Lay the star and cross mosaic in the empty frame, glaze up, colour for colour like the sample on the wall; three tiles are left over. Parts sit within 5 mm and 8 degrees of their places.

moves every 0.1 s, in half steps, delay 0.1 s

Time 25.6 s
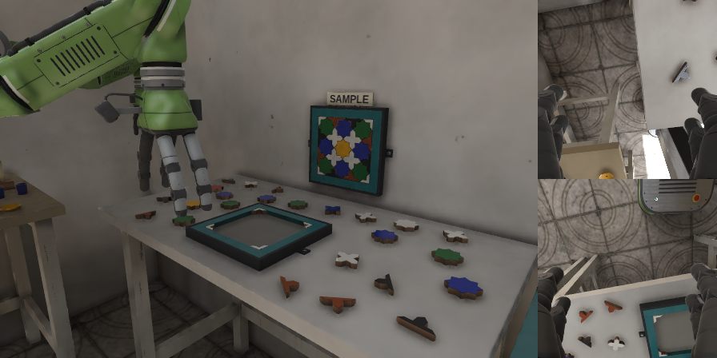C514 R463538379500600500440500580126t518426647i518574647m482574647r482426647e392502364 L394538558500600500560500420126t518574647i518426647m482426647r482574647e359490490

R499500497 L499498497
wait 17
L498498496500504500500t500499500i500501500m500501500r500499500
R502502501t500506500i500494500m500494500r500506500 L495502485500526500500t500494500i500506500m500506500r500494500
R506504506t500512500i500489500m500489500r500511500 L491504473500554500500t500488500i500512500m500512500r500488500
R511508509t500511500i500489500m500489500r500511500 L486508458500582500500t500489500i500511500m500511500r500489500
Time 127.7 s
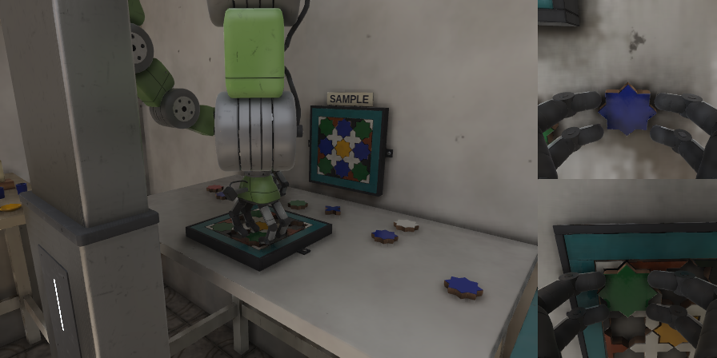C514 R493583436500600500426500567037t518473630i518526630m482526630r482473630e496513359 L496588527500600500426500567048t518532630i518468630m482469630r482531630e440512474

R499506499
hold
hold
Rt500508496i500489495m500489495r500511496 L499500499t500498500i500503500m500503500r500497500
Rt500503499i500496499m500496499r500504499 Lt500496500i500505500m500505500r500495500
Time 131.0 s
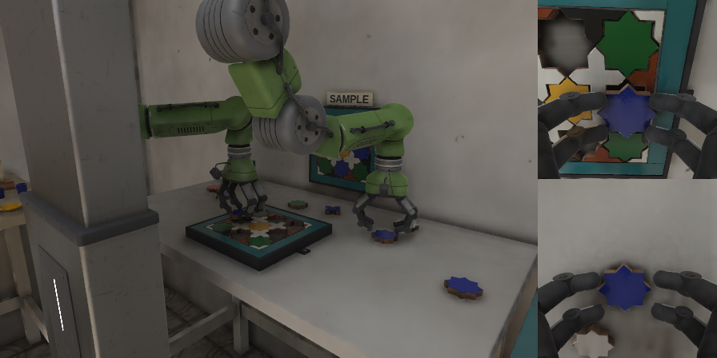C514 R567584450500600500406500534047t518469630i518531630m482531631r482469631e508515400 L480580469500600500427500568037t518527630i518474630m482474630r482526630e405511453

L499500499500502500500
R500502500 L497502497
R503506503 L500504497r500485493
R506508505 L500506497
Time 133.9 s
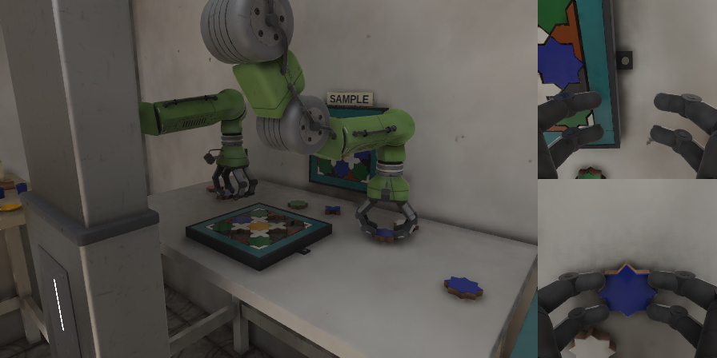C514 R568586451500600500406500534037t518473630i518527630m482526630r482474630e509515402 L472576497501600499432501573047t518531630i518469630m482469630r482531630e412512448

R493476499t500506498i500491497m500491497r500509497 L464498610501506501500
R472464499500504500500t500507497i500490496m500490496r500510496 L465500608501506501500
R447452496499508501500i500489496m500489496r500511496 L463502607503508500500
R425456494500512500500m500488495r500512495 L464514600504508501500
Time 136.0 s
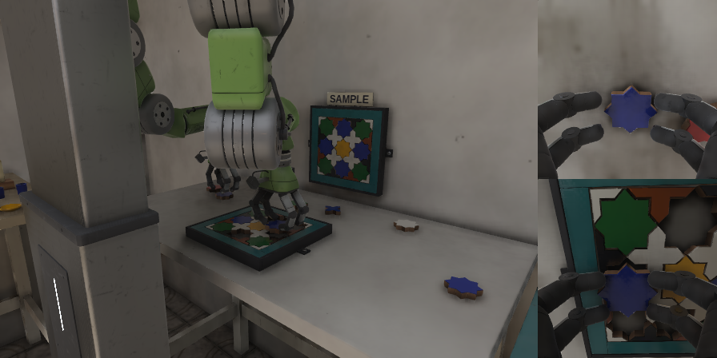C514 R504580448500600500427500568037t518473630i518527630m482526630r482474630e492515372 L459584535500600500439500579047t518531630i518469630m482469630r482532630e426515466

R499504499 L502504504
R499506499 L503506505500498500500
R499504499 L505506507
R497506497 L503506505
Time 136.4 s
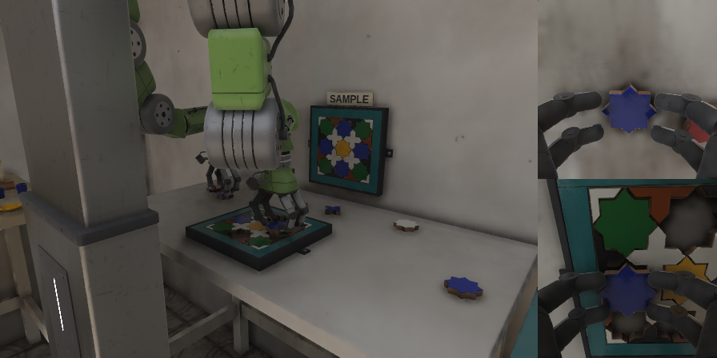C514 R504581448500600500427500568037t518473630i518527630m482526630r482474630e492515372 L460585536500600500438500579047t518531630i518469630m482469630r482532630e427515468

R499508499 L500508500
R500510497 L499510499
R500510497 L499508499
R500510497 L499506499
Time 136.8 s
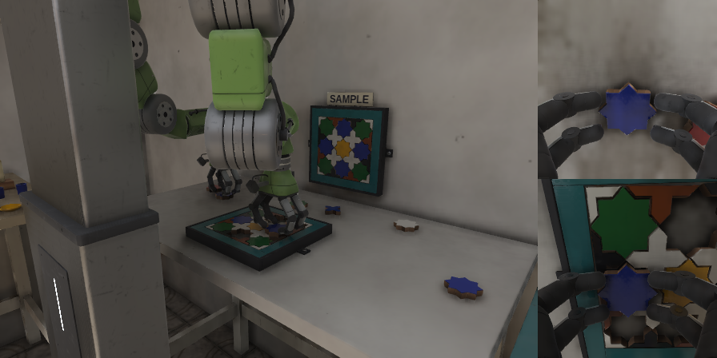C514 R504583447500600500427500568037t518473630i518527630m482526630r482474630e492516371 L460587537500600500438500579047t518531630i518469630m482469630r482532630e427515468

R499508499 L500504497
hold
hold
hold
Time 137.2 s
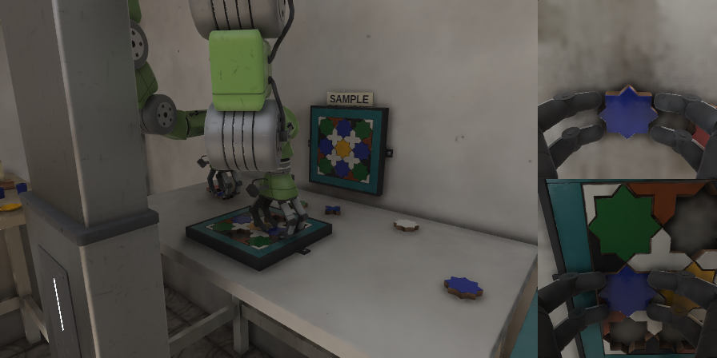C514 R503584447500600500427500568037t518473630i518527630m482526630r482474630e492516372 L460588537500600500438500579047t518531630i518469630m482469630r482532630e427515468

hold
Rt500506497i500491497m500491497r500509497 L499500499t500496500i500505500m500505500r500495500
Rt500501500i500499500m500499500r500501500
Rt500499500i500501500m500501500r500499500 Lt500495500m500505500r500495500
R501498499t500498500i500502500m500502500r500498500 L500500500t500499500i500501500m500501500r500499500
R503490497t500497500i500503500m500503500r500497500 Lt500497499i500505498m500505498r500495498
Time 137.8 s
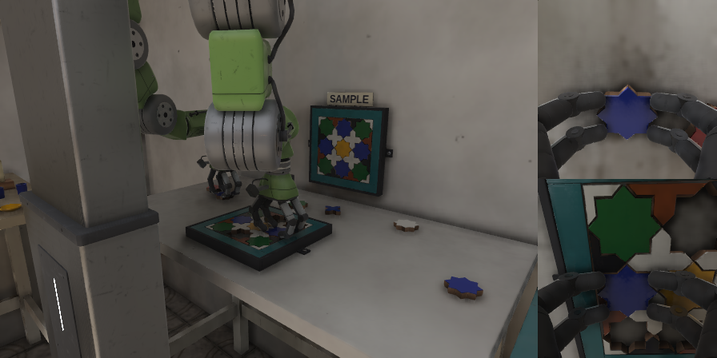C514 R504584447500600500427500568039t518472630i518527630m482527630r482473630e492516372 L460588537500600500438500579039t518528630i518472630m482472631r482528631e427515468

R510478495500498500500t500496500i500504500m500504500r500496500
R533466490 L500498497
R559460483500498500500 L500496497i500504499
R579468472500496500500 L499494499t500497499i500505499m500505499
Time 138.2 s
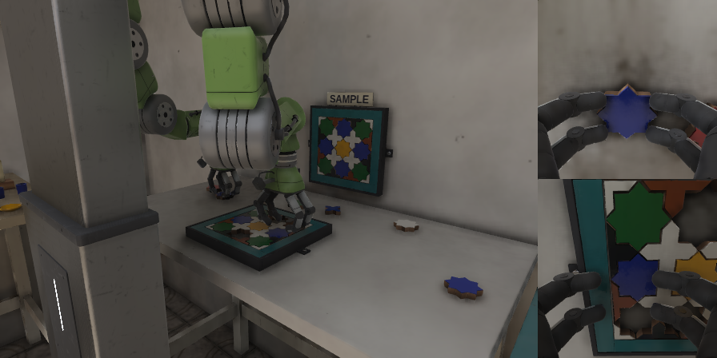C514 R512577445499600500425499567046t518469630i518531630m482531630r482469630e489515371 L460588537500600500438500579038t518527630i518473630m482473630r482526630e427515468

R590480465500496500500r500499500 L499492499r500495499
R595492457499496499500 L499488499t500496498i500506498m500506498r500494498
R595498451500496497500 L500484497t500495498i500507497m500507497r500493498
R593500447500494497500 L501480496i500508497m500508497r500492497
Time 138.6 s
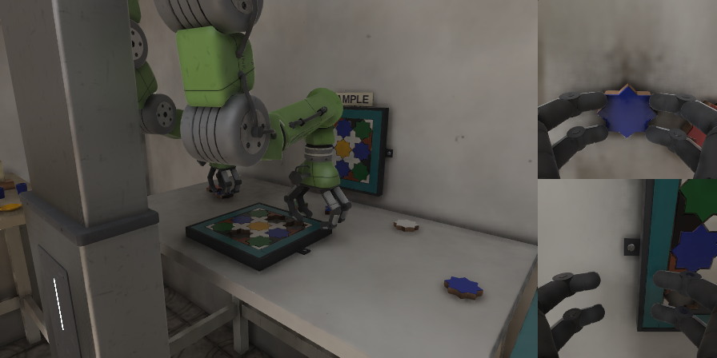C514 R530575437499600501424499565047t518468630i518531630m482531630r482469630e484514375 L460586537500600500438500579038t518527630i518473630m482474630r482526630e427515468

R589500443499494499500 L504474490t500494498i500509497m500509497
R587500439499496499500 L517460472500498500500t500494497i500510496m500510496r500491496
R586500434499496499500 L531452450500496500500t500493497i500511496m500511496r500490496
R584500433498494496500 L544460427500496500500i500512495m500512495r500489495
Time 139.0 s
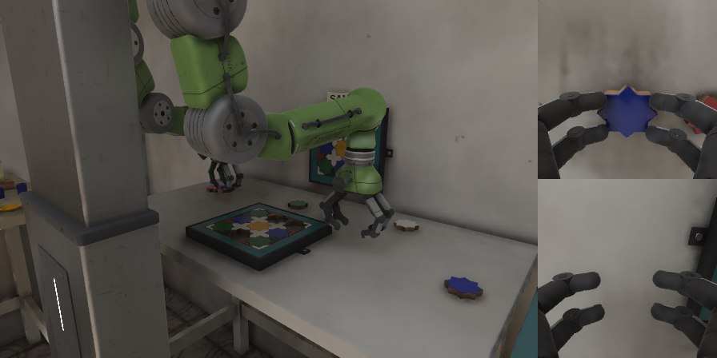C514 R551575423499600501421499561047t518468630i518531630m482531630r482469630e484514383 L465577530500600500437500578038t518527630i518473630m482474630r482526630e426514464

R583500432498494496500 L553476414500494500500t500492497m500513495r500488496e484504464
R583500432499496499500 L557490406500494500500t500491496i500513494m500513494r500487495e483506468
R583500432499496499500 L558496405497494500500e483500477
R583500432499494499500 L558500405497494500500t500490496i500515494m500515494r500485494e485492484
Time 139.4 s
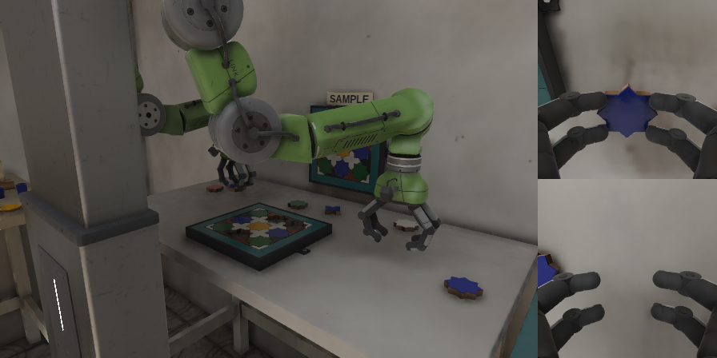C514 R566575411499600501419499559047t518468630i518531630m482531630r482469630e492515389 L475575513500600501434499575037t518527630i518473630m482474630r482526630e422514457

R581506433 L559502408499494499500t500489495i500516493m500516493
R574516438499496499500 L559502408499494499500r500484493
R565528445499496499500 L557500406499494499500
R545536462499496499500 L556500405499494499500r500485493
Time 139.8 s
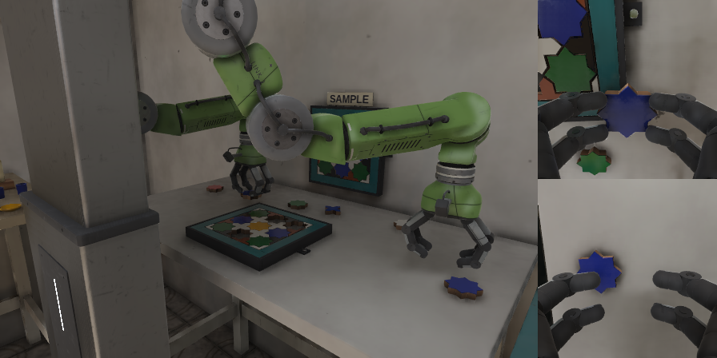C514 R582579398499600501417499556047t518468630i518531630m482531630r482469630e506515390 L488575493499600501431499572037t518527631i518473630m482474630r482526630e421513456

R524534479 L557502406497494497500
R508522491 L555506412497496497500
L548512422499496499500
L535518440499496499500
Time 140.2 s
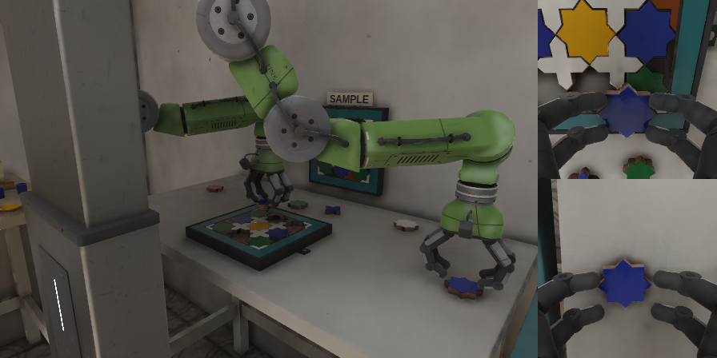C514 R585584395499600500417499555047t518468630i518531630m482531630r482469630e509515390 L499577475500600501428499570037t518527631i518473630m482474630r482526630e425512457

L523520459
L512514478
L502506491499498499500
hold
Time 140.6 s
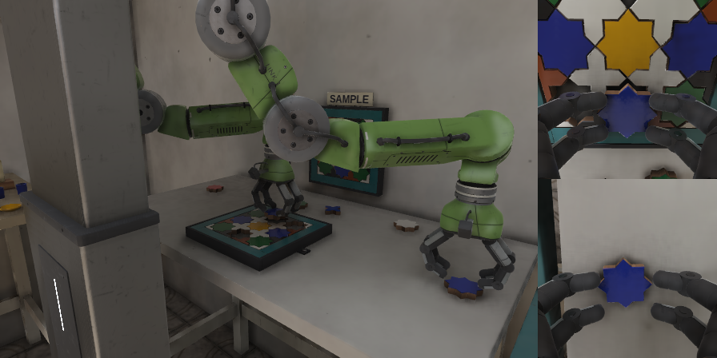C514 R585584395500600500417500555047t518468630i518531630m482531630r482469630e509515390 L503580470500600501427500569037t518527631i518473630m482474630r482526630e427513457

hold
hold
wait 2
R497498500
hold
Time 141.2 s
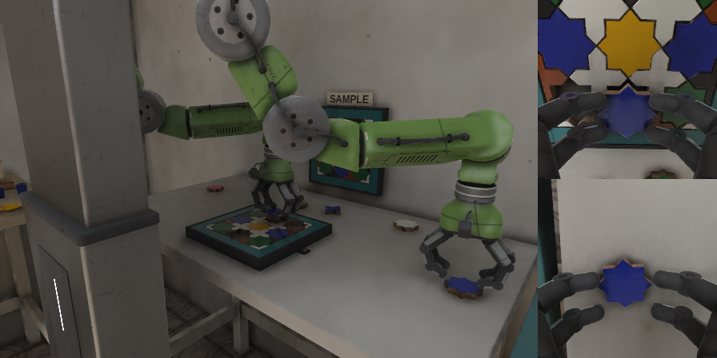C514 R585584395500600500417500555047t518468630i518531630m482531630r482469630e509515390 L503580470500600500427500568037t518527630i518473630m482474630r482526630e427513457

Lt500490495i500515494m500515494r500485494
R497498500
hold
R499500499500498500500 L497500500
R500504497 L499502501r500486494
R501508496500498500500 L500506500
R501510496499498499500 L499508499
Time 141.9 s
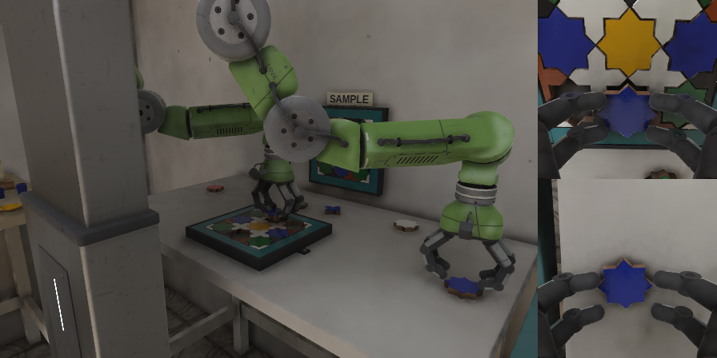C514 R586586395499600500416499554047t518468630i518531630m482531630r482469630e509515390 L503581470500600500427500568037t518527630i518473630m482474630r482526630e427513457

R500510497 L499508499
R497508500 L497510500
R497506500 L497510500
R497506500 L497510500
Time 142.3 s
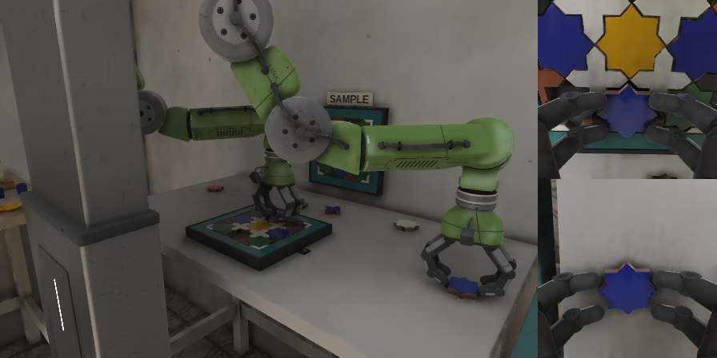C514 R586587394500600500416500554047t518468630i518531630m482531630r482469630e509515390 L503583470500600500427500568037t518527630i518473630m482474630r482526630e427513457

R497504500 L497508500
R497502500
hold
hold
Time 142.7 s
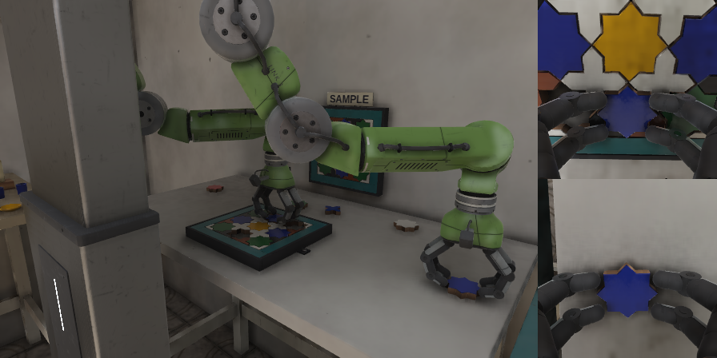C514 R586588395500600500416500554047t518468630i518531630m482531630r482469630e510516390 L503584470500600500427500568037t518527630i518473630m482474630r482526630e427514457

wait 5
Rt500504500i500496500m500496500r500504500 Lt500494497i500509497m500509497r500491497
R499500499m500495500r500505500 L496500499t500499500i500502500m500502500r500498500
Rt500504500i500495500m500495500 Lt500501500i500499500m500499500r500501500
Ri500498500m500499500r500502500 L497498500t500502500i500498500m500498500r500502500
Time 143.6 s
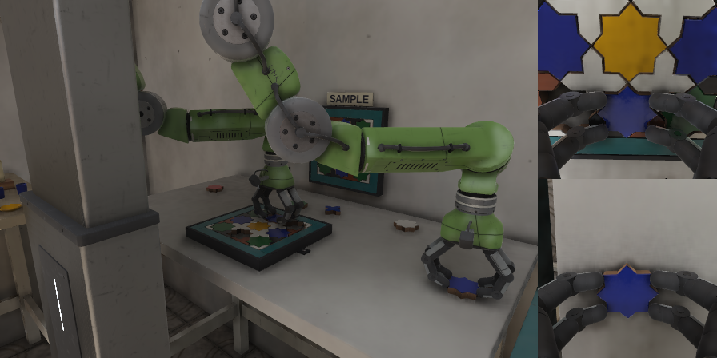C514 R586588394500600500416500554039t518472631i518528630m482527631r482472631e510516390 L503584470500600500427500568038t518527631i518473630m482473631r482527630e427514457

Rt500503499i500495499m500495498r500505498 L499488504t500503500i500497500m500497500r500503500
L503476511500502500500t500504500i500496500m500496500r500504500
R497498500t500503499i500495498m500494498r500505498 L512464535
R497496500t500503499m500495499 L523458561500504500500
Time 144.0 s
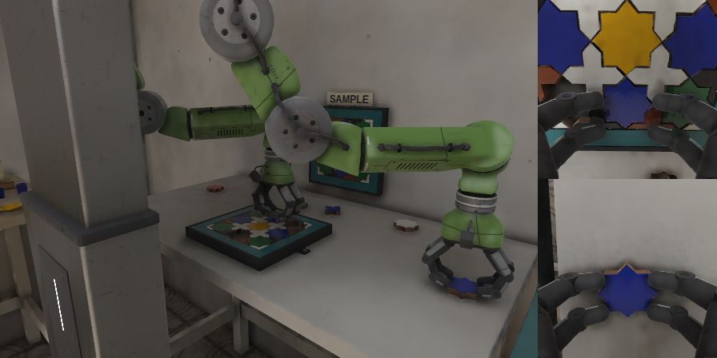C514 R586588394500600500416500554038t518473630i518526630m482526630r482473630e510515390 L505579475500600500428500569046t518531631i518469630m482469631r482530630e429513458

R497494500t500504499i500495499r500505499 L534468585500504500500m500499500r500501500
R499492501i500494498m500494498r500506498 L539482597500506500500
R499488501t500505498i500493498m500493498r500507498 L540494603500506500500
R497484500i500492497m500492497r500508498 L540502603500506500500
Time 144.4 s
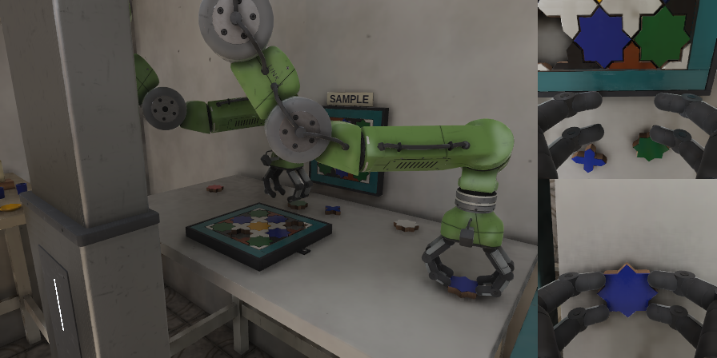C514 R586587395500600500416500554037t518473631i518527630m482526630r482474630e509515390 L514576495500600499431501572047t518532631i518469630m482469631r482531630e441511464

R494478500t500506498i500491497m500491497r500509497 L536516594503506500500
R490470505t500506497i500490496m500490496 L531526582503506500500
R470458521t500507497i500489496m500489496r500510496 L520534556
R447450538500502500500i500489495m500488495r500511495 L512536532501502499500e522504520
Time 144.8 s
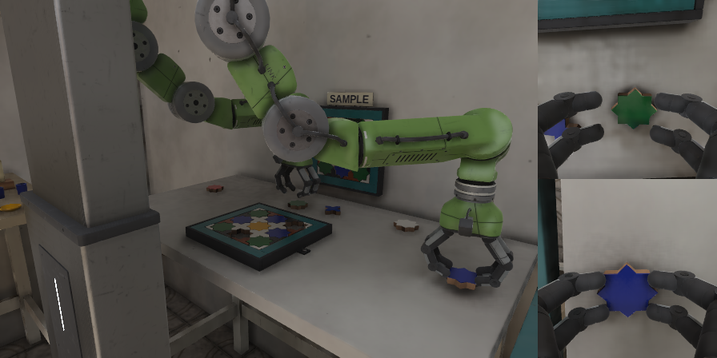C514 R584581397500600500416500554037t518473631i518526630m482526630r482474630e506515390 L520581510499600499433500574047t518532631i518469630m482469631r482531630e453508473

R425460551501504501500t500508496i500488495r500512495 L502526513
R413476561501504501500t500509496i500487495m500487495r500513495
R407488567500504500500i500486494m500486494r500514494
R406498569500506500500t500510496i500485494m500485494r500515494
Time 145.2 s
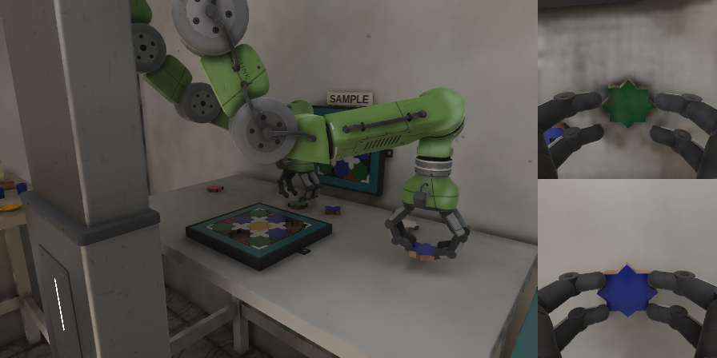C514 R564575411501600499418501557037t518473631i518526630m482526630r482474630e492515389 L520584512500600500433500575047t518532631i518469630m482469631r482531630e454509474

R406502569501506501500t500510495i500484493m500484493
R406502569503504503500t500511495r500516493
R406500566501504501500
R403500563501506501500
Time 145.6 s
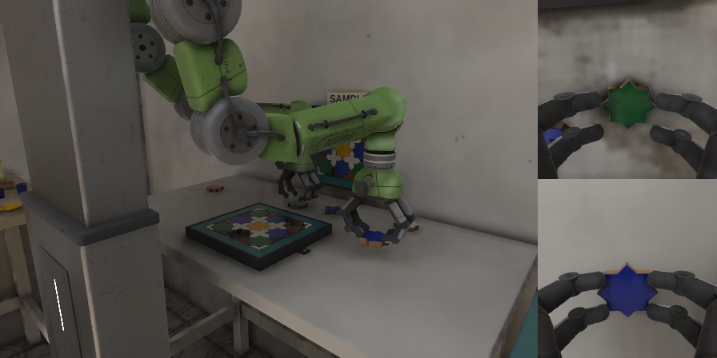C514 R545575425501600499420501560037t518473631i518526630m482526630r482474630e482515382 L520584512500600500433500575047t518532631i518469630m482469631r482531630e454509474

R400500561501506501500t500510495r500515493
R398500557503506503500
R397500552i500485493
R394500547501504501500
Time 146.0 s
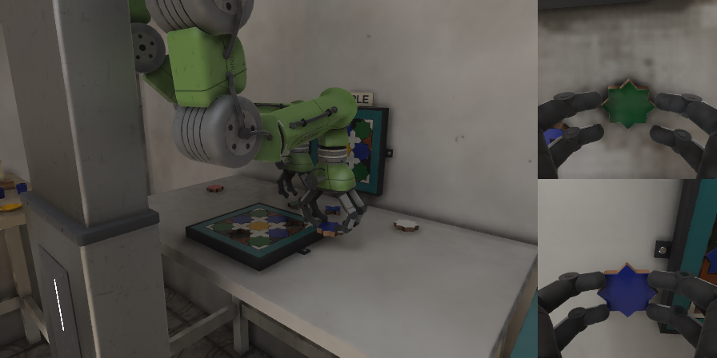C514 R527575435501600500422501562037t518473631i518526630m482526630r482474630e483514372 L520584512500600500433500575047t518532631i518469630m482469631r482531630e454509474

R392500540501506501500
R390500536
R388502529503504503500
R385502523501506501500
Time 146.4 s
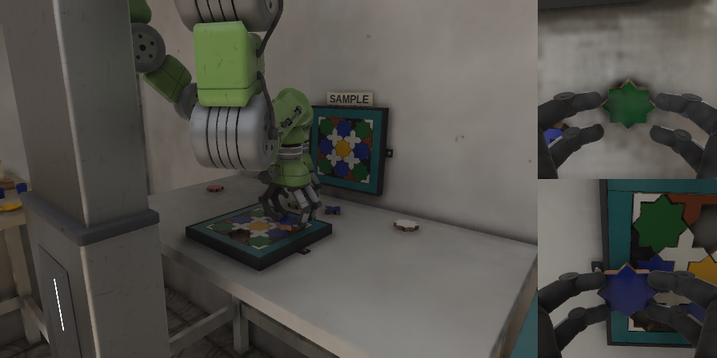C514 R501575444501600500424501565037t518473631i518526630m482526630r482474630e491515367 L520584512500600500433500575047t518532631i518469630m482469631r482531630e454509474

R390506517500506503500
R402512514
R424518510500504503500
R448522507
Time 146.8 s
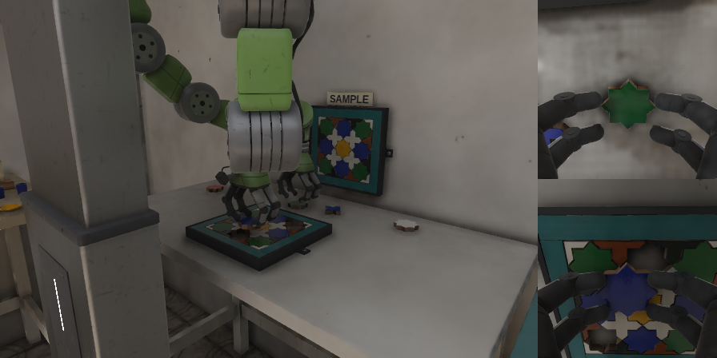C514 R485578446501600500426501567037t518473631i518526630m482526630r482474630e498516371 L520584512500600500433500575047t518532631i518469630m482469631r482531630e454509474

R473516503
hold
hold
R499498499501500501500
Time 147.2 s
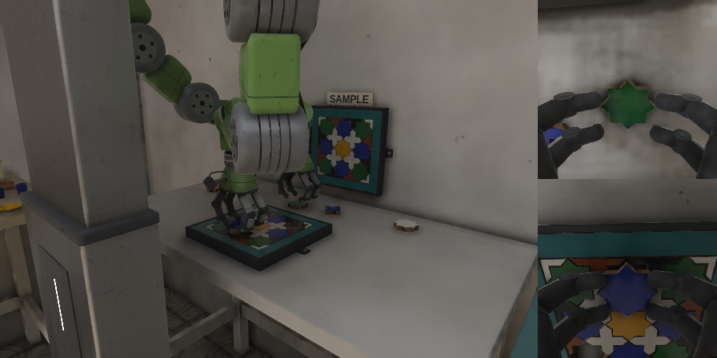C514 R481580447500600500427501568037t518473631i518526630m482526630r482474630e499517372 L520584512500600500433500575047t518532631i518469630m482469631r482531630e454509474

hold
hold
R497500500
R497504500 L497504500
R499506499 L497508500
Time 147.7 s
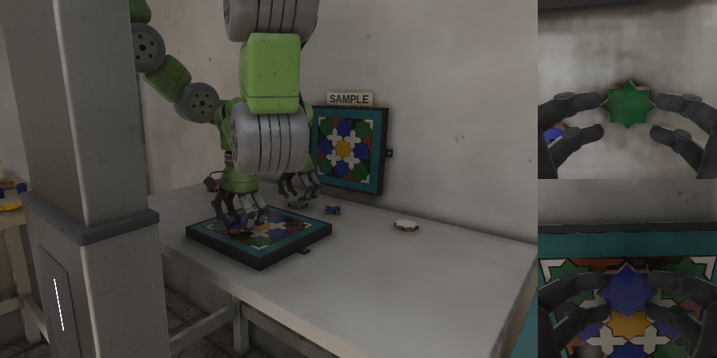C514 R481580447500600500427500568037t518473631i518526630m482526630r482474630e499517372 L520584512500600500433500575047t518532631i518469630m482469631r482531630e454509474

R499508499 L497510500
R499510499 L500508500
R499510499 L500508500
R499510499 L500508497
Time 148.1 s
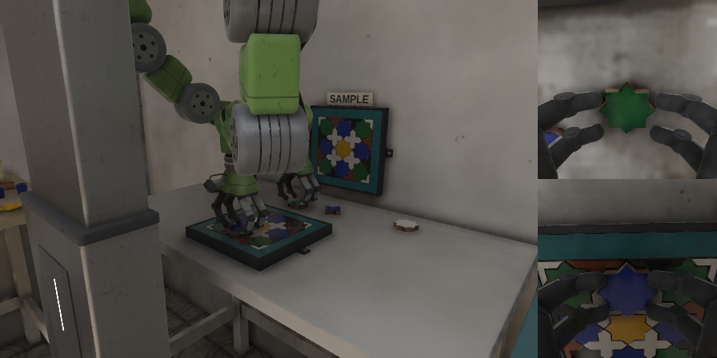C514 R481582447500600500426500568037t518473631i518526630m482526630r482474630e499517372 L520587512500600500433500575047t518532631i518469630m482469631r482531630e454509475

R499510499 L499508499500498500500
R499510499 L499506499
Rm500485494r500515494
R499502499 L499500499
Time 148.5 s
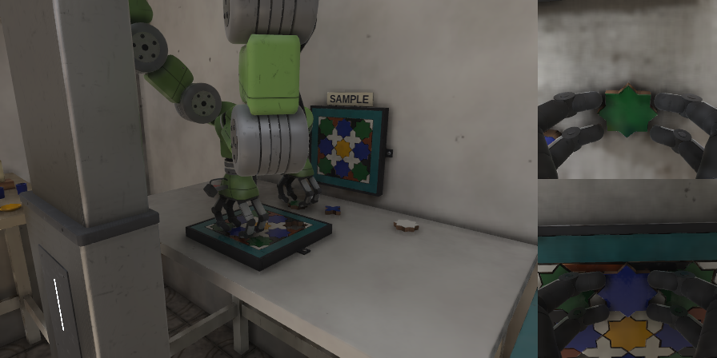C514 R481584447500600500427500568037t518473631i518526630m482526630r482474630e499517372 L520588512500600500433500574047t518532631i518469630m482469631r482531630e454509475

hold
hold
Rt500508496i500488495m500488496r500511496 L499500499t500498500i500503500m500503500r500497500
Rt500503499i500496499m500496499r500504499 Lt500496500i500505500m500505500r500495500
Rt500499500i500501500m500501500r500499500 L499500499m500505500
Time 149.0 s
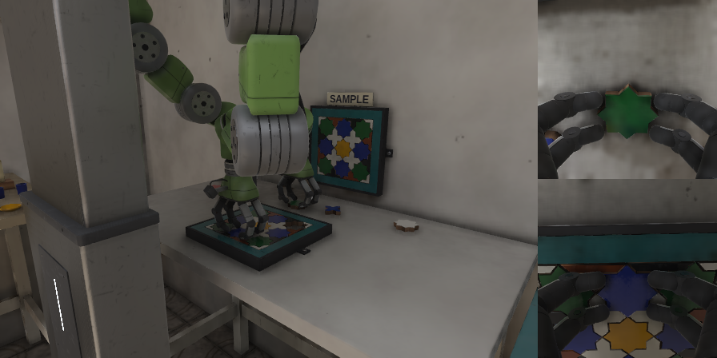C514 R481584447500600500427500568037t518473631i518527630m482526631r482474630e499517372 L520589512500600500433500574041t518529631i518472630m482472631r482528630e454509475

R499498499t500498500 Lt500494500i500505500m500505500r500495500
R501488499t500497500i500503500m500503500r500497500 Lt500497499i500505498m500505498r500495498
R507478498t500496500i500504500m500505500r500495500
R529462494500498500500i500504500m500504500r500496500 L499500499
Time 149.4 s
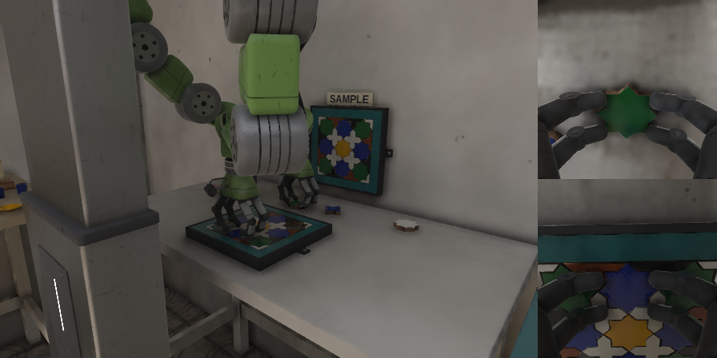C514 R482582447500600500427500568043t518470631i518529630m482529630r482471630e498517371 L520588512500600500433500574038t518527630i518474630m482474630r482527630e454509475

R553452489500496500500 L499498499t500498499
R574456483500494500500 L499494499t500497498i500505498m500505498r500495498
R588464480499494499500 L499492499t500496498m500506498r500494498
R595470478499494499500 L499488499i500506498m500507498r500493498
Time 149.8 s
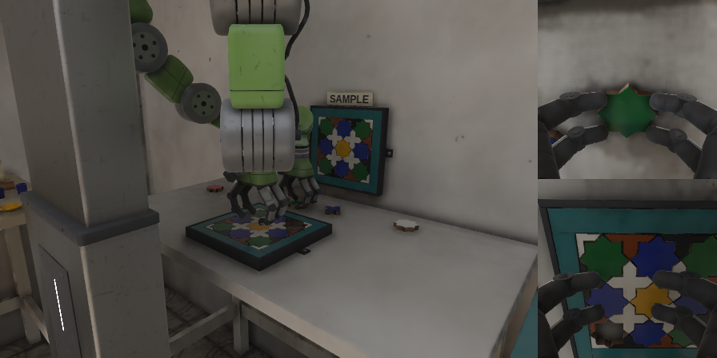C514 R497573444499600500424499565047t518469631i518531630m482531630r482469630e493515367 L520587512500600500433500574038t518527630i518474630m482474630r482527630e454509475

R597474479500494497500 L499486499t500495498i500507497m500508497r500492497
R597476479500492497500 L497480497i500508497r500491497
R599478479 L497472492t500494498i500509496m500509496r500490496
R599480479499494499500 L495460469i500510496m500510496
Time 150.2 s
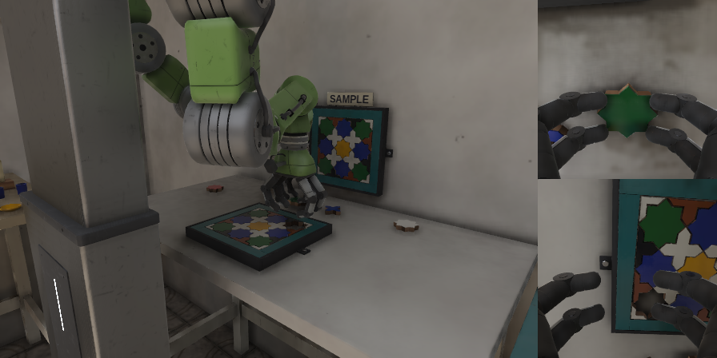C514 R517568439499600501421499561047t518469631i518531630m482531630r482469630e485513370 L520583511500600500433500574038t518527630i518474630m482474630r482527630e453509474

R601482477498492496500 L493454445500498500500t500493498i500511496m500511496r500489496
R601484477498492496500 L490462421500496500500t500492497i500512495m500512495r500488495
R601486477499494499500 L489474404500496500500i500513495m500513495r500487495
R601488477499494499500 L487488397500496500500t500491496m500514494r500486494
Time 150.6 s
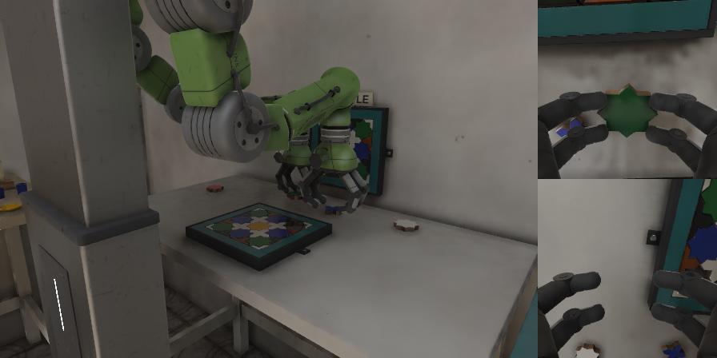C514 R538565435499600500418499557047t518469631i518531630m482531630r482469630e485513380 L518576496500600501431500573038t518527630i518474630m482474630r482527630e447510466

R601490477500492497500 L489496396499496501500i500514494m500515494r500485494
R595492481500492497500 L489500396499496501500t500490496i500515493m500515493r500484493
R588494482499494499500 L489502399497496500500i500516493m500516493
R570496485499496499500 L488508403499496499500
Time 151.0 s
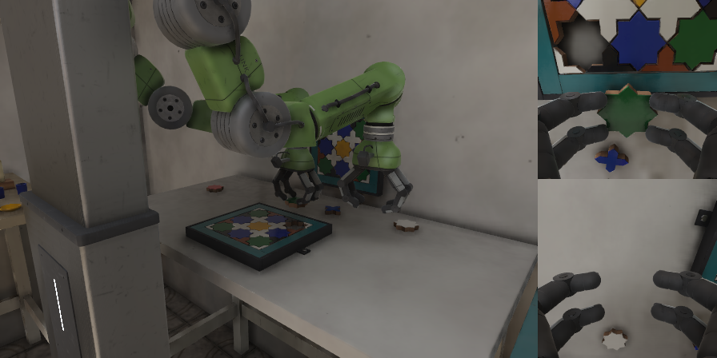C514 R559563431499600501415499553047t518469631i518531630m482531630r482469630e495513390 L516575474500600501429500571038t518527630i518474630m482474630r482527630e440511460

R550498489 L488514411500496500500
R525498493500498497500 L491518433499496501500
L493520456
L496514478
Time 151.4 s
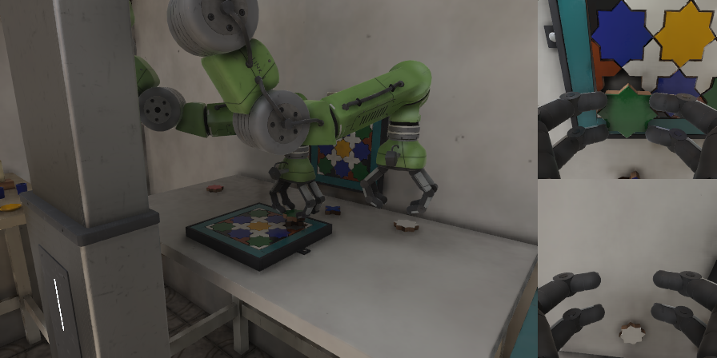C514 R566563429500600500414499552047t518469631i518531630m482531630r482469630e499513392 L515580459499600501427499569037t518527630i518474630m482474630r482527630e438512457

L495504493499500499500
hold
L499500501
hold
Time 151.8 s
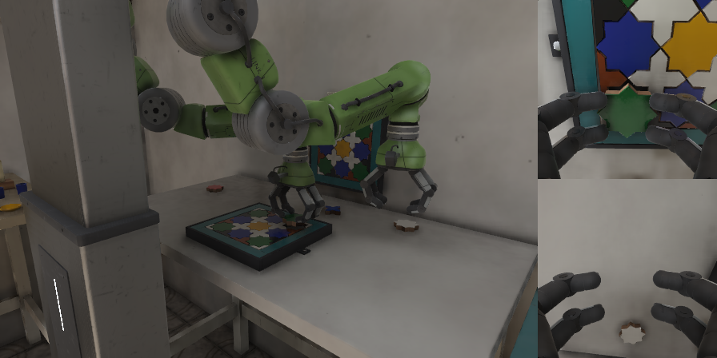C514 R566563429500600500414500552047t518469631i518531630m482531630r482469630e499513392 L514580459500600500427500569037t518527630i518474630m482474630r482527630e438512457

hold
L499502499
L500508500
L499510501
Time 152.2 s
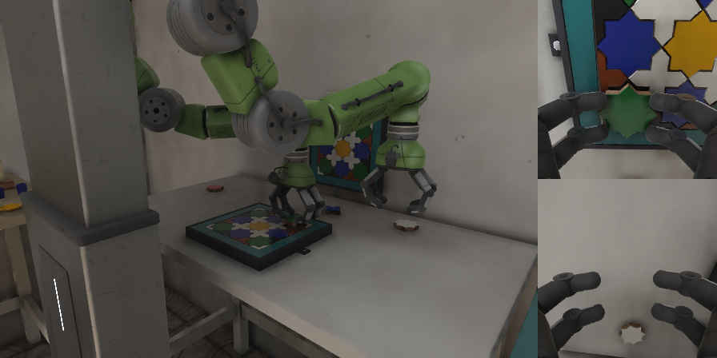C514 R566563429500600500414500552047t518469631i518531630m482531630r482469630e499513392 L515581459500600500427500569037t518527630i518474630m482474630r482527630e438512457

L497510500
L497510500
L499510499
L499510499
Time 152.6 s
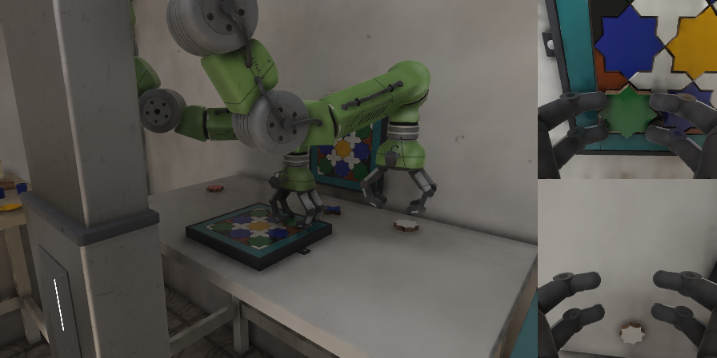C514 R566563429500600500414500552047t518469631i518531630m482531630r482469630e499513392 L515583459500600500427500569037t518527630i518474630m482474630r482527630e438512457

L497508500
L497502500
hold
hold
Lt500491497i500513495m500513495r500487495
